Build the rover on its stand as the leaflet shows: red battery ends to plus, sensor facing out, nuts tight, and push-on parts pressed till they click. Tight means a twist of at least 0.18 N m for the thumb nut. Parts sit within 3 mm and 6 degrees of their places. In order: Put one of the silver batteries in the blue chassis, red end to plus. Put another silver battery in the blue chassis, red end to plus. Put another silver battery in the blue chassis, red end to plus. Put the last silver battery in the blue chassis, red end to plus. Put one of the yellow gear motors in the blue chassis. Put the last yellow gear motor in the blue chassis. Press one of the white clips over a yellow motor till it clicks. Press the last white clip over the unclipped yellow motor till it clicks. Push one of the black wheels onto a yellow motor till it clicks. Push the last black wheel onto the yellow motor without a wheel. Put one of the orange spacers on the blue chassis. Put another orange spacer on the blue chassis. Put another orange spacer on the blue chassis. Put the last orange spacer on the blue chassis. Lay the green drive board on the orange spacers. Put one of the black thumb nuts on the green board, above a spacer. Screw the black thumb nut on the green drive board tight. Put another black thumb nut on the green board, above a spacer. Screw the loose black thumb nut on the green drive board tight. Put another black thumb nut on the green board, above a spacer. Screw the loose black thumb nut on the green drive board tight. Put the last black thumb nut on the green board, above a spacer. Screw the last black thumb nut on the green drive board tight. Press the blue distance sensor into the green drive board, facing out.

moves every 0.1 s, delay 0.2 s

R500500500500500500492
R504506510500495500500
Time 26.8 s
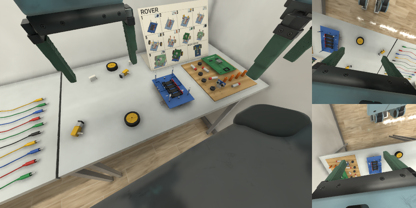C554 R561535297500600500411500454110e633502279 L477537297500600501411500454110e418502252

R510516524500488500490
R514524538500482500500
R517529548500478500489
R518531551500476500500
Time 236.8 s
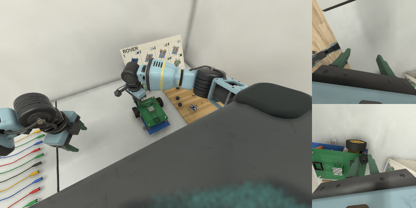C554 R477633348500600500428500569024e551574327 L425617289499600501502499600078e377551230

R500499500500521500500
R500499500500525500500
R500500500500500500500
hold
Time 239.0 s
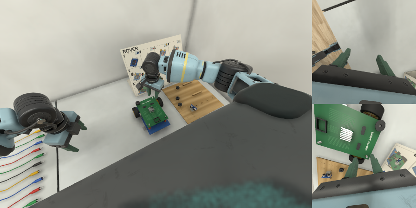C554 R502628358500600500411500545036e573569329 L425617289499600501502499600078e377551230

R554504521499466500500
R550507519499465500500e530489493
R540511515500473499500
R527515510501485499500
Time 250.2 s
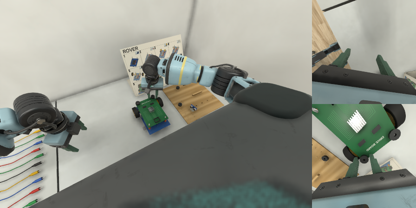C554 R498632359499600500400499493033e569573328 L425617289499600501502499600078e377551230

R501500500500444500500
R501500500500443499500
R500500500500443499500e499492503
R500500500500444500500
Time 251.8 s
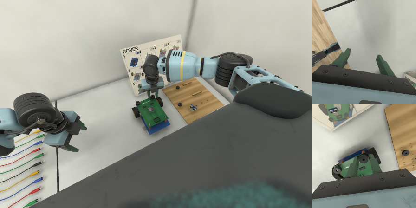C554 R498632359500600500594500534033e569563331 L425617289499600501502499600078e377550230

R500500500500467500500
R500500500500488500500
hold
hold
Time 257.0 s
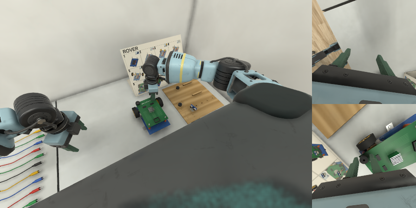C554 R499632359500600500521500402033e569568330 L425617289499600501502499600078e377551230

R500499501500443500500
R499499500500444500500
R499500500500444500500e498493501
R500501500500444500500
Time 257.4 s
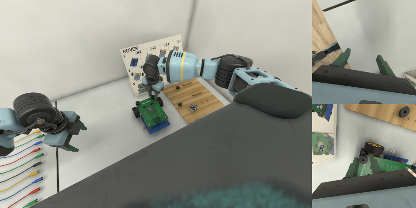C554 R499632359499600500587500451033e570565331 L425617289499600501502499600078e377550230

R500500500500444500500
R500501499500443500500
R500499500501443500500
R500500500500448500500e500494502
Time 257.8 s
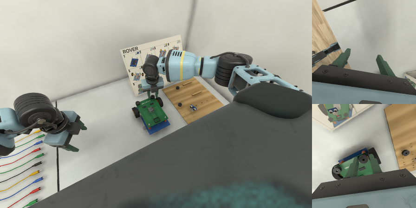C554 R498633360500600499594500533033e569563331 L425617289499600501502499600078e377551231

R500500500500468500500
R500500500500488500500
hold
hold
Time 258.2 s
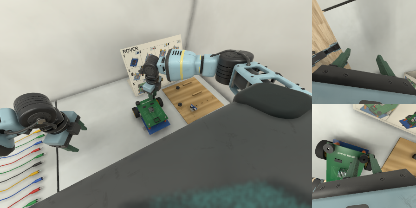C554 R498632359500600500550500587033e569561332 L425617289499600501502499600078e377551230

R500500500500524500467
R500500500500548500500
R500501500500556500500
R500500500500556500500e500502499
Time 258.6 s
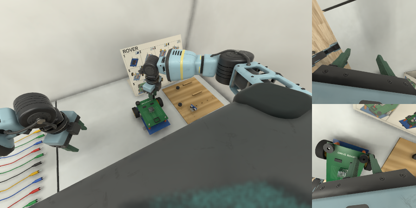C554 R498632359500600500560500580033e569562332 L425617289499600501502499600078e377550230

R500500500500556500500
R500499501500557500500
R500501500500557500500
R500501500500556500500e501503499
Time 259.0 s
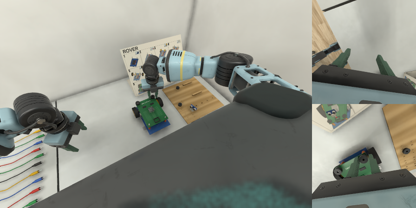C554 R498632360500600500600500508024e569564331 L425617289499600501502499600078e377550230

R500501500500556500500
R501501500500557500500
R501501500500557500500
R500501499500556500500e501504499
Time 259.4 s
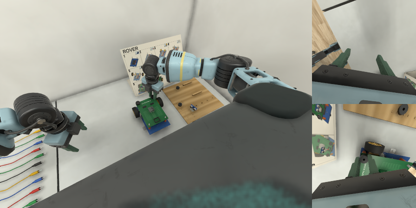C554 R498632360500600500572500430023e569566331 L425617289499600501502499600078e377551230

R500501499500556500500
R500501499500557500500
R500501499500556500500
R500501499500556500500e500505498
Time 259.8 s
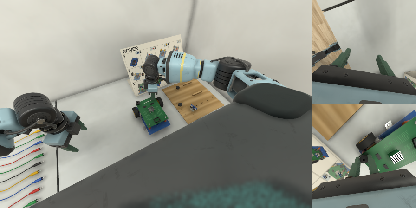C554 R499632359500600500494500400023e569568330 L425617289499600501502499600078e377550230

R500501499500556500500
R500501499500556500500
R500501499500556501500e500506497
R500501499500557501500
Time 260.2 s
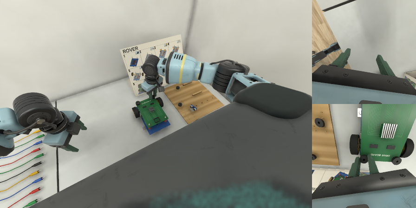C554 R499632359500600500421500439023e569570329 L425617289499600501502499600078e377550230

R499501499500557501500
R499501500500556501500
R499501500500556501500e499506498
R499501500500557501500
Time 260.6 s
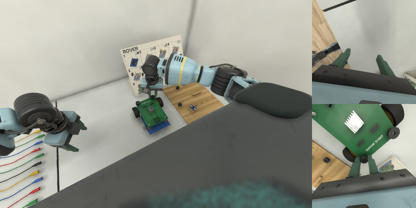C554 R498633360500600500402500520023e569574328 L425617289499600501502499600078e377551230

R499501500500556501500
R499501500500556501500
R499500500500556501500e499508497
R499500500501549500510
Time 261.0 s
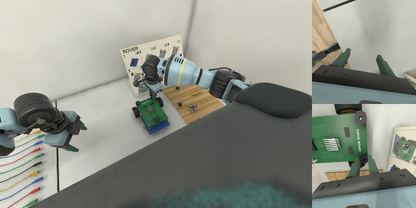C554 R499633359500600500450500587023e568577326 L425617289499600501502499600078e377551230

R499500500501509500500
R499500500500467500500
R501500500500447500500
R501500500500443500500e503489505
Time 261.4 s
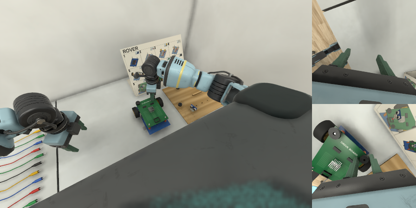C554 R498633359500600500503500600033e568580325 L425617289499600501502499600078e377550230

R500500500500444500500
R500500500499444500500
R500500500499444500500
R501500500500444500500e501491504
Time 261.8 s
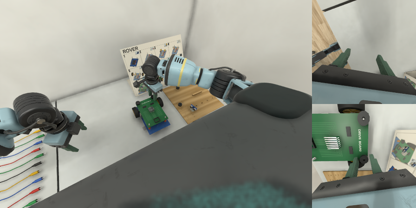C554 R498633359500600500429499570033e569576327 L425617289499600501502499600078e377550230

R500500500500444500500
R500500500500444500500
R500500500500443500500
R500500500500443500500
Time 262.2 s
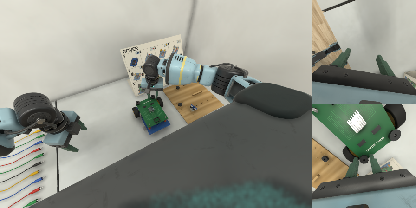C554 R498633359499600500400499493033e569573328 L425617289499600501502499600078e377550230

R500500500500444499500e500491503
R501500500501444499500
R500499501500443500500
R500500500500443500500
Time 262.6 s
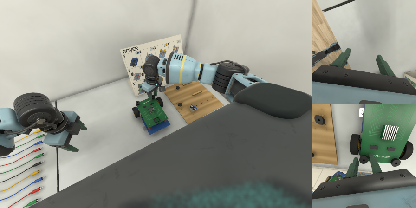C554 R498633359500600500440500420033e569570329 L425617289499600501502499600078e377551230

R500500500500444500500
R500500500500444500500e500492503
R500500500500444500500
R500500500500443499500
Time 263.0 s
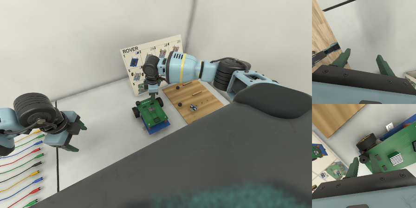C554 R498633359500600500521500402033e570568330 L425617289499600501502499600078e377551230

R500500500500443500500
R500500501500444500500
R500500500500444500500e499493502
R499500500500444500500
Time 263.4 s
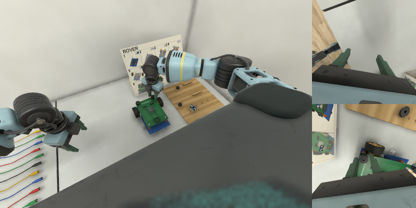C554 R498632359500600500587500451033e569565331 L425617289499600501502499600078e377550230

R500500500500444500500
R500500500500444500500
R500500500500443500500
R500500500500447500500e499494501
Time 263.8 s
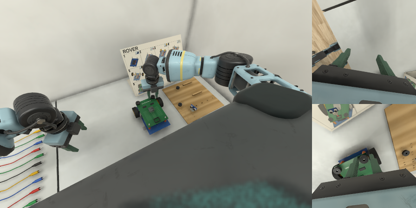C554 R498633359500600500594500533033e569563331 L425617289499600501502499600078e377550230

R500500499500467500500
hold
hold
hold
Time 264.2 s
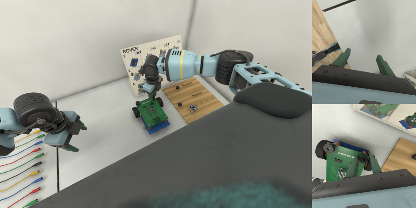C554 R498633360500600500550500587033e569561332 L425617289499600501502499600078e377551230

R500500501500524500467
R500500501500547500500
R500501500500556500500
R500501500500557500500e501503500
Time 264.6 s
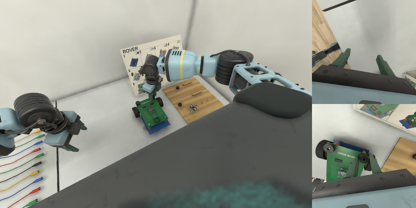C554 R498633360500600500560500580025e569562332 L425617289499600501502499600078e377551230

R500501500500556500500
R500501500500556500500
R500501500500556500500
R500501500500556500500e501503498
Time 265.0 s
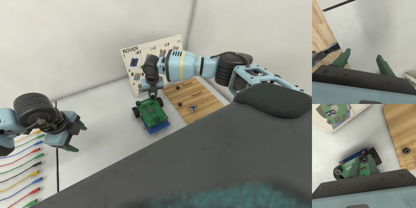C554 R498632359500600500600500508023e569563331 L425617289499600501502499600078e377551230

R500501500500556500500
R500501500500557500500
R500501499501557500500e502504499
R500501499501557500500
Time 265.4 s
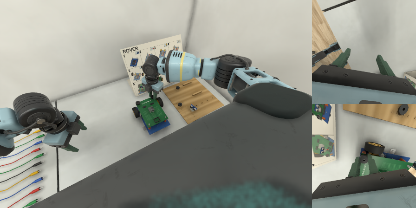C554 R498633360500600500572500430023e569566331 L425617289499600501502499600078e377550230

R500501500500556501500
R500501500500556501500
R500500500500556500500e500504498
R500500499500557500500
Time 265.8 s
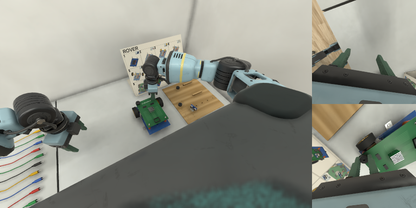C554 R499632359500600500494500400023e570568330 L425617289499600501502499600078e377550230

R500500499500557500500
R500500500500556500500
R500500500500556501500e500505498
R499500500500556501500
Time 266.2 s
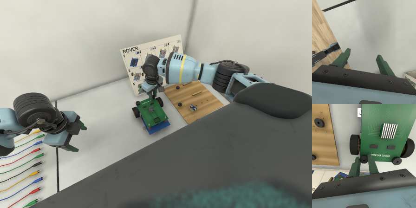C554 R499633359500600500421500439023e569571329 L425617289499600501502499600078e377550230

R499500500500557500500
R499500500500557500500
R500500500501556501500e500506498
R500500500501556500500
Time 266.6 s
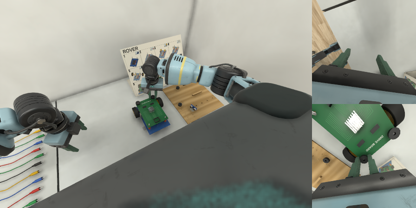C554 R498633359500600500402500519023e569574328 L425617289499600501502499600078e377551230

R500500500500557500500
R500500500500556501500e499508497
R500500500500556501500
R499500500500549500510
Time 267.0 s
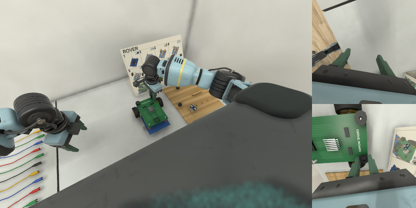C554 R498633359500600500450500587023e568577326 L425617289499600501502499600078e377551230

R499500500501510500500
R500500499500468500500e503493503
R501500500500448500500
R500500500500445500500
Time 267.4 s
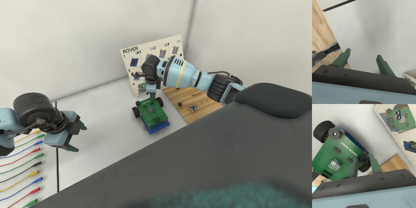C554 R498633359500600500504500600033e568580325 L425617289499600501502499600078e377550230

R500501500500445500500
R500500500500445500500e502490504
R501499500500445500500
R501499500500445499500
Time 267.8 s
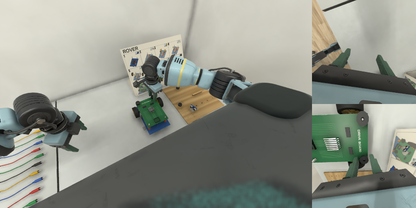C554 R498633359500600500431500572033e569576326 L425617289499600501502499600078e377550230

R500501500500445499500
R500500500499445500500
R500500500499445500500e501491504
R500500500500445500500
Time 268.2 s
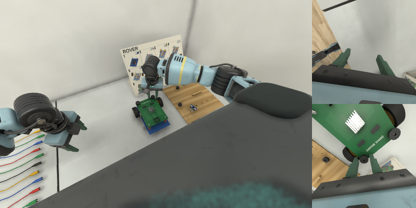C554 R498633359500600501400500497033e569573328 L425617289499600501502499600078e377551230

R501500500500445500500
R500499500500445500500
R500500500500445499500
R500500500500445499500e499492502
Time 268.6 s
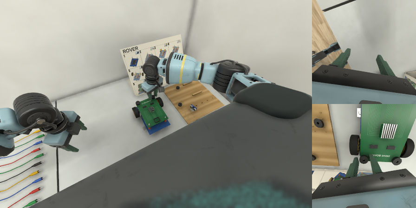C554 R499633359499600500435499424033e570570329 L425617289499600501502499600078e377550230

R500500500500445500500
R500500501500445500500
R500501500500445500500
R500499500500445500500
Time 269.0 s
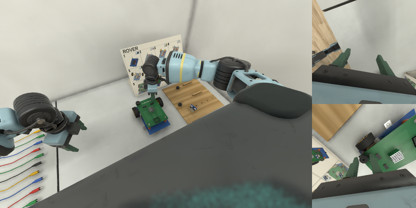C554 R498633359500600500512500401033e569567330 L425617289499600501502499600078e377550230

R501500500500445500500e500493502
R500500500500445500500
R500500500500445500500
R500500500500448500500
